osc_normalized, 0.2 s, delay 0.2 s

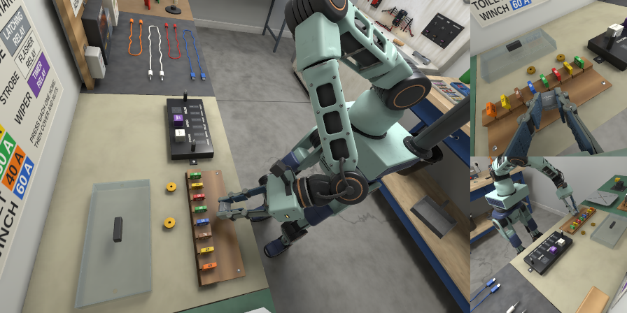R 545 100 938, 67 -34 -66, -45 -89 1, 26. Base. Camera 722 289 1445, -40 -50 -77, -90 38 21

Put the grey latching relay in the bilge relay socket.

[0.013, -0.216, 0.131, 0.014, -0.008, 0.045, 0.99, 0.000, 0.000, 0.000]
